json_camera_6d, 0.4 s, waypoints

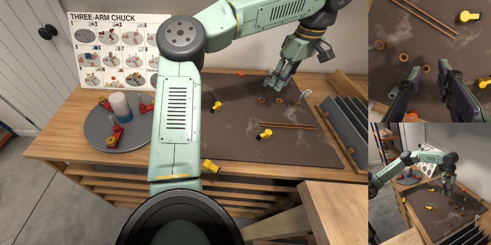R 326 -136 536, -1 64 77, -91 32 -27, 28. Camera 1338, 0 -63 -78
{"arm": {"position": [0.326, -0.136, 0.536], "rotation": [0.418, 0.701, -0.577, -0.908, 0.317, -0.272], "gripper": 0.028}}

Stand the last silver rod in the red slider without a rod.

{"arm": {"position": [0.451, -0.148, 0.565], "rotation": [0.418, 0.705, -0.573, -0.908, 0.324, -0.264], "gripper": 0.028}}
